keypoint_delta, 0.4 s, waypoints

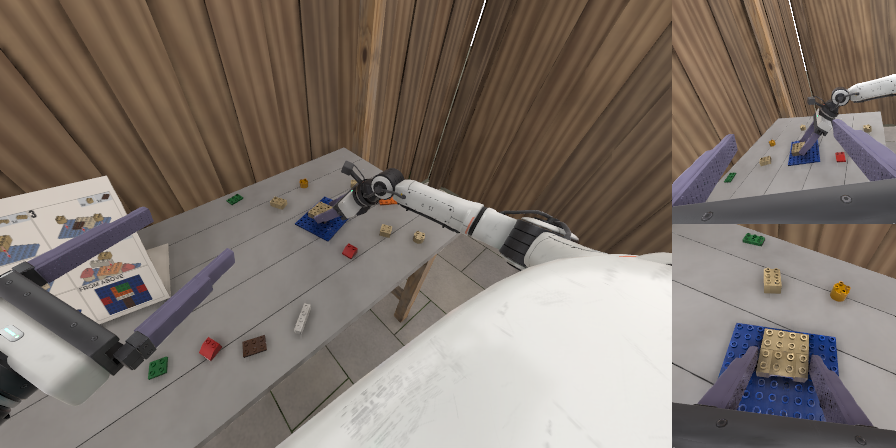R -31 532 573, -59 71 39, 56 0 83, 69. L -202 245 211, 39 14 91, 90 14 -41, 128. Base. Camera 560, 0 72 70, 100 0 0

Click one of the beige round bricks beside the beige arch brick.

R508464495503502504506502501 L500500500 B500500500
